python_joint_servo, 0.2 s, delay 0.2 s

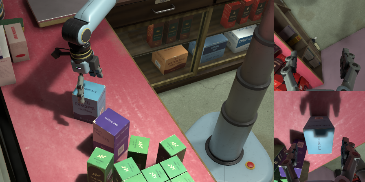R joints 6 48 60 58 -78 -106, 350 -601 134, 2 14 -99, -99 16 0, 104. L joints 48 0 50 0 -98 0, 615 241 264, 0 0 -100, 0 100 0, 104. Torso joints 683. Camera 1183 -370 1047, -68 -6 -73, -15 99 6
right.servo_j([0.105, 0.833, 1.042, 1.005, -1.357, -1.843])
right.gripper.move(0.104)
left.servo_j([0.843, 0.000, 0.866, -0.001, -1.708, 0.000])
left.gripper.move(0.104)
torso.move(0.683)

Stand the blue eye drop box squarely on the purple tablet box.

right.servo_j([0.143, 0.780, 0.948, 0.958, -1.310, -1.897])
